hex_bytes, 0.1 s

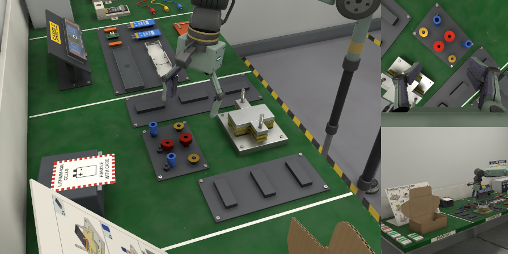R -15 504 670, -18 98 -12, -86 -10 50, 99. Base. Camera 589, -2 65 76, 100 3 0

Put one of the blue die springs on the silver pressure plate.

89E8B78367D286296C2BC800800800
